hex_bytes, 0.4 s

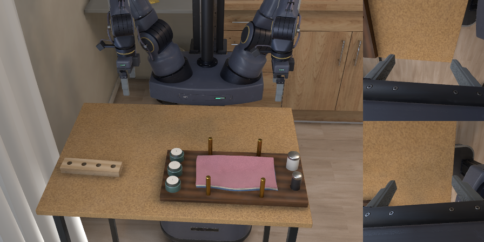R -215 856 1340, 0 100 0, 9 0 100, 108. L 303 856 1281, 0 100 0, 9 0 100, 109. Base. Camera 1026, -2 61 79, 100 3 0

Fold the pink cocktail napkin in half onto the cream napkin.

done
